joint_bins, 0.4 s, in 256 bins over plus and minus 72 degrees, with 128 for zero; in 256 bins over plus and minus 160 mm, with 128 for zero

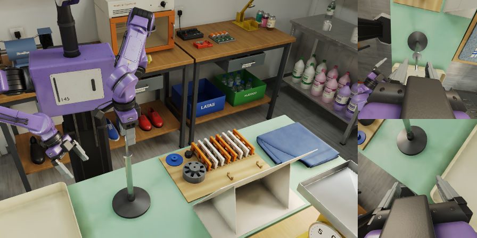R joints 125 46 45 140 50 41 -136, 391 -61 130, 35 44 -83, 78 -62 -1, 94. L joints 154 4 25 83 11 -91 149, 523 121 341, -1 2 -100, 99 12 0, 46. Torso joints 824. Base. Camera 1311 -13 1006, -74 29 -60, 34 94 3

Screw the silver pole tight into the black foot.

128 128 128 128 128 128 128 255 125 126 126 134 124 141 125 125 128 128 128 128
